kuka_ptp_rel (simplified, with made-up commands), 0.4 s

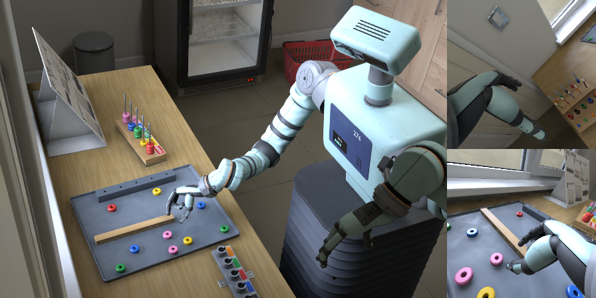R joints 28 12 -26 109 14 -111 137, 540 -139 54, 49 28 -82, 50 -87 1, 20, tips 13 16 105, 12 62 106, 6 36 62. L joints 5 104 45 111 134 -108 66, 405 391 425, 0 0 -100, -100 0 0, 81, tips 13 10 103, 18 -89 104, 3 -90 105. Torso joints 208. Base. Camera 889 870 1137, -34 -71 -62, -92 39 6

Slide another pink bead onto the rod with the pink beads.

R: PTP_REL {A1 1.20, A2 -0.53, A3 -1.00, A4 -1.89, A5 -0.11, A6 -0.26, A7 0.95}
R: GRIP(20.6)
L: PTP_REL {A1 -0.03, A2 -0.03, A3 -0.06, A4 0.00, A5 -0.07, A6 0.08, A7 -0.07}
